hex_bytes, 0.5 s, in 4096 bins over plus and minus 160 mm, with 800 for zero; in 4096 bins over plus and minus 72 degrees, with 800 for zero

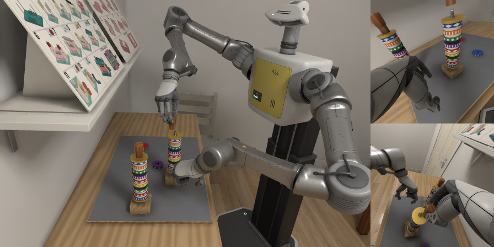R -32 408 885, 18 98 -9, -45 0 -89, 21, tips 15 31 134, 26 68 135, 7 68 135, -11 47 60. L 38 604 752, 12 94 32, 97 -4 -24, 38, tips 13 -13 128, 16 -89 130, 7 -47 80, -11 -44 71. Base. Camera 1569, 2 44 90, 100 -5 0

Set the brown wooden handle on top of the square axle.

8867F98607F07F27FDF20800800800800800800800800800800800800800800800800800800A05800800800800800800800800800800800800800800800
